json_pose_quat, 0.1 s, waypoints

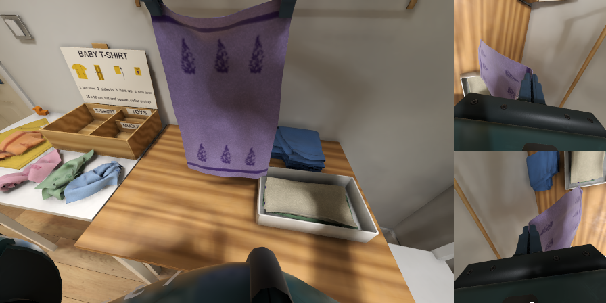R 476 -16 1284, 64 -1 -77, -77 0 -64, 2. L 474 204 1284, 65 0 -76, 76 0 65, 2. Base. Head 10 42. Camera 112 14 1296, 73 13 -67, 17 -98 0
{"right": {"position": [0.476, -0.016, 1.284], "rotation": [0.240, -0.663, 0.666, -0.244], "gripper": 0.002}, "left": {"position": [0.474, 0.204, 1.284], "rotation": [0.243, 0.664, 0.663, 0.246], "gripper": 0.002}, "base": [0.000, 0.000, 0.000], "head": [0.174, 0.732]}

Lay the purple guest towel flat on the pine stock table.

{"right": {"position": [0.525, 0.001, 1.274], "rotation": [0.226, -0.669, 0.669, -0.231], "gripper": 0.000}, "left": {"position": [0.524, 0.222, 1.274], "rotation": [0.232, 0.668, 0.667, 0.235], "gripper": 0.004}, "head": [0.172, 0.721]}
